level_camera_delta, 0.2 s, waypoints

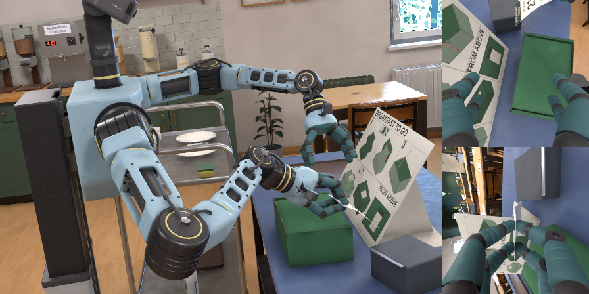R 211 479 1153, 81 53 23, -51 85 -15, 0, tips 19 -6 130, 19 5 130, -19 4 131, -19 -7 130. L 241 460 1396, 12 82 -56, -98 0 -21, 99, tips 19 58 131, 19 -58 131, -19 -58 132, -19 58 131. Base. Camera 1511, -3 27 96, 99 10 0

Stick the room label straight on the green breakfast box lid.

R477500563501511500500t500510494i500485492m500482490r500517491 L500500500500500500499t500500500i500500501m500500500r500500500 B500500500
